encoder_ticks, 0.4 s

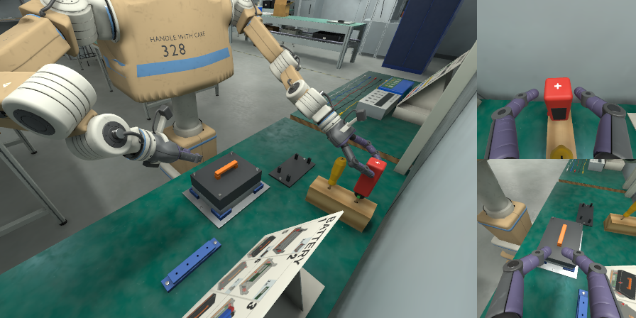R joints 64 53 -60 93 -78 31 116, 349 -203 243, -19 75 -64, 97 25 0, 15, tips 0 -16 146, 0 16 146. L joints 54 7 -63 59 11 -52 148, 687 143 212, 88 7 -47, 8 -100 0, 58, tips 0 37 146, 0 -37 146. Torso joints 598. Base. Camera 738 -422 578, -55 55 -63, 70 71 2
2776,2647,1360,3106,1158,2400,3367,15,0,-16,146,0,16,146,2659,2129,1327,2717,2168,1458,3728,58,0,37,146,0,-37,146,598,0,0,2048

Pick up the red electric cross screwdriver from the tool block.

2776,2647,1360,3106,1158,2400,3367,15,0,-16,146,0,15,146,2655,2122,1321,2699,2177,1473,3728,43,0,30,146,0,-30,146,598,0,0,2048
